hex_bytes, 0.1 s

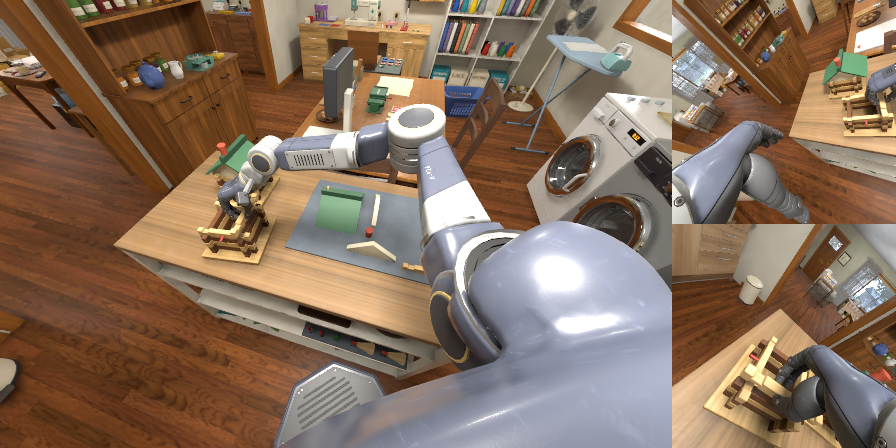R -271 489 425, -5 100 2, -99 -5 14, 11, tips 15 33 125, 24 60 125, 6 59 125, -10 43 56, -22 42 51. L -473 216 159, 0 100 0, 47 0 -88, 96, tips 15 12 123, 21 -106 124, 4 -106 125, -13 -107 122, -28 -104 102. Base. Head -28 51. Camera 643, 0 78 62, 100 0 0

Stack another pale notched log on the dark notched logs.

7FC80082B8007F57D5FFF800800800800800800800800800800800800800800800800800800800800800000800800800800800800800800800800800800800800800800800800800800
